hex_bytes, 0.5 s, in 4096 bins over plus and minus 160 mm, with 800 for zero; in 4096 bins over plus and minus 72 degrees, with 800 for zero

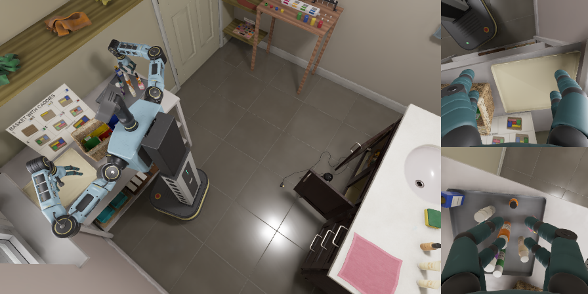R -682 1266 1253, 4 99 12, 95 0 -30, 29, tips 19 -23 131, 19 22 131, -19 23 131, -19 -22 131. L -845 1188 413, -3 100 4, -76 0 -66, 112, tips 19 66 131, 19 -66 131, -19 -66 131, -19 66 131. Base. Camera 2210, -3 90 44, 100 3 0

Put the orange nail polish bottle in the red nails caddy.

80E7F19567FA821837BD3800800800800800800800800800800800800800800800800800800000800800800800800800800800800800800800800800800
